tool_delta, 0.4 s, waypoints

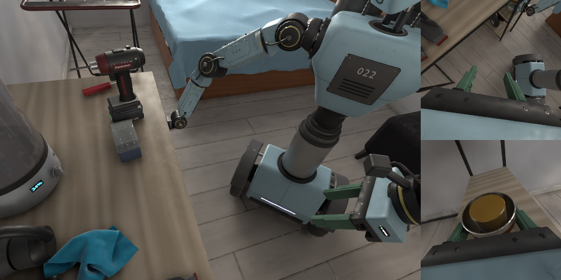R -263 830 736, -89 34 -30, -31 2 95, 84. L 256 388 196, -43 85 31, 60 1 80, 59. Camera 1276, 7 74 67, 100 -9 0

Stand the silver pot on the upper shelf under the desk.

R495501503500500500490 L500500500
